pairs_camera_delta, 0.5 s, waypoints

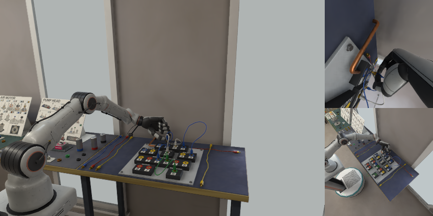R 34 188 1446, 63 52 -57, 72 -13 68, 0, tips 26 51 155, 26 77 157, 9 64 89, -14 61 79, -32 60 72. Base. Camera 1477, -2 -97 -26

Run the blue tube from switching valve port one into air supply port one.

position x=+4 y=+12 z=-2 rotation rx=+0.0 ry=+0.0 rz=-0.1 thumb thumb_x=+1 thumb_y=+10 thumb_z=-5 index index_x=+1 index_y=-7 index_z=-4 middle middle_x=+0 middle_y=+0 middle_z=+0 ring ring_x=+0 ring_y=+0 ring_z=+0 little little_x=+1 little_y=+0 little_z=+0 | base forward=+0 left=+0 turn_left=+0.0
